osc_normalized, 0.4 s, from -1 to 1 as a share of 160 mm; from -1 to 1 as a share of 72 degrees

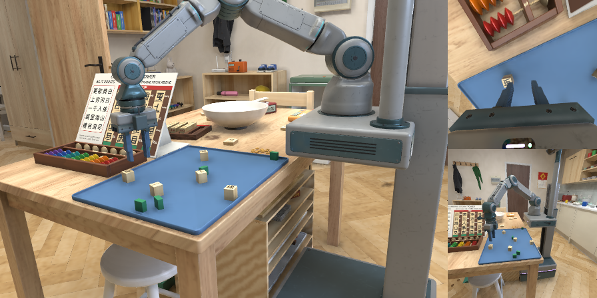R 507 432 70, 0 0 -100, -33 -95 0, 38. Base. Camera -159 1058 334, 51 -81 -28, -85 -52 -5

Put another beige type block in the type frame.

[0.044, 0.183, -0.058, 0.004, -0.003, 0.075, 0.31, 0.000, 0.000, 0.000]
